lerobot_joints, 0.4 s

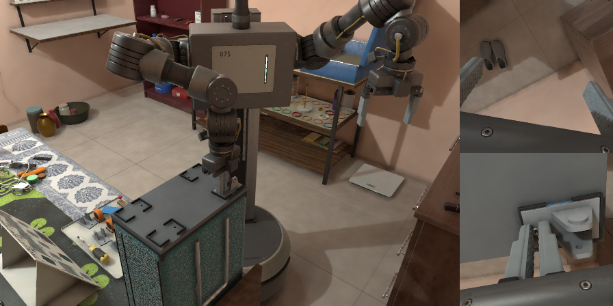R joints 108 14 -112 104 -69 12 133, 501 -110 903, 1 -1 -100, -72 69 -1, 7. L joints 138 22 -135 83 -74 46 140, 563 289 1129, 0 0 -100, 0 100 0, 110. Torso joints 673. Base. Camera 1321 -181 1518, -85 10 -52, 11 99 1
{"right_j1.pos": 107.9, "right_j2.pos": 13.9, "right_j3.pos": -112.0, "right_j4.pos": 103.7, "right_j5.pos": -69.4, "right_j6.pos": 12.4, "right_j7.pos": 132.7, "right_grip.pos": 7, "left_j1.pos": 138.3, "left_j2.pos": 21.8, "left_j3.pos": -134.8, "left_j4.pos": 83.1, "left_j5.pos": -74.4, "left_j6.pos": 46.2, "left_j7.pos": 139.7, "left_grip.pos": 100, "t1.pos": 672.8, "forward.pos": 0.0, "left.pos": 0.0, "turn_left.pos": 0.0}

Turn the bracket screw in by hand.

{"right_j1.pos": 108.4, "right_j2.pos": 13.8, "right_j3.pos": -112.7, "right_j4.pos": 104.3, "right_j5.pos": -68.7, "right_j6.pos": 12.3, "right_j7.pos": 123.3, "right_grip.pos": 21, "left_j1.pos": 138.3, "left_j2.pos": 21.9, "left_j3.pos": -134.8, "left_j4.pos": 83.1, "left_j5.pos": -74.4, "left_j6.pos": 46.1, "left_j7.pos": 139.6, "left_grip.pos": 100, "t1.pos": 672.8, "forward.pos": 0.0, "left.pos": 0.0, "turn_left.pos": 0.0}
